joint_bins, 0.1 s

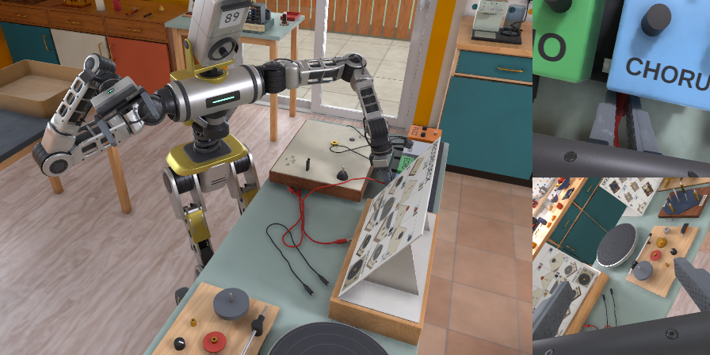R joints 19 75 56 143 -86 102 69, 298 -332 432, 90 5 -43, -15 -89 -43, 110. L joints 94 79 -114 104 -112 63 69, 430 450 48, 25 18 -95, 59 -81 0, 13. Torso joints 392. Base. Camera 1273 -551 948, -70 42 -58, 52 85 -1

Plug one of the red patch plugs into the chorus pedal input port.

128 128 128 128 128 128 128 255 128 129 128 130 129 130 128 0 128 128 128 128
